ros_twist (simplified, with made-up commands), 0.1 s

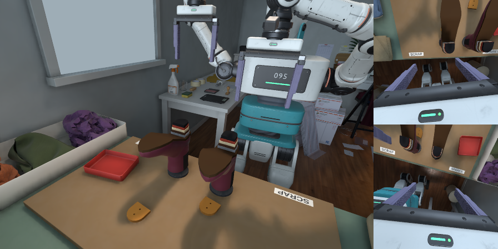R 302 -319 438, 0 0 -100, 0 -100 0, 128. L 436 -54 350, 0 0 -100, 0 -100 0, 128. Base. Camera 1019 -58 522, -84 -33 -43, -38 92 3

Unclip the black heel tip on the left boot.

right_twist: {linear: {x: 0.000, y: 0.000, z: 0.000}, angular: {x: 0.00, y: 0.00, z: 0.00}}
right_gripper: {position: 0.128}
left_twist: {linear: {x: 0.000, y: 0.000, z: 0.000}, angular: {x: 0.00, y: 0.00, z: 0.00}}
left_gripper: {position: 0.128}
cmd_vel: {linear: {x: 0.143, y: -0.007}, angular: {z: -0.45}}
